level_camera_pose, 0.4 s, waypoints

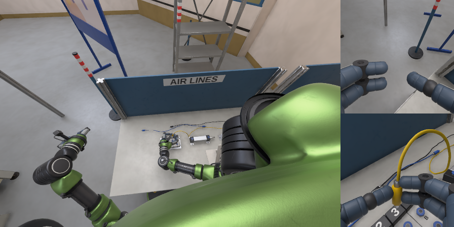R 27 830 351, 53 30 79, 82 6 -57, 7, tips 0 -13 127, 12 11 129, -12 11 130. L -485 548 222, -63 57 52, 63 0 77, 24, tips 0 21 129, 12 -20 130, -12 -20 130. Base. Camera 949, 0 84 55, 100 0 0
R507707338553530579582506443007t500500500i500500500m500500500 L379637306437557552563500577024t500500500i500500500m500500500 B500500500

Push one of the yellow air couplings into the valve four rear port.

R514712334549507587587493451000t500506497i500496498m500494497 L379637306437557552563499577024
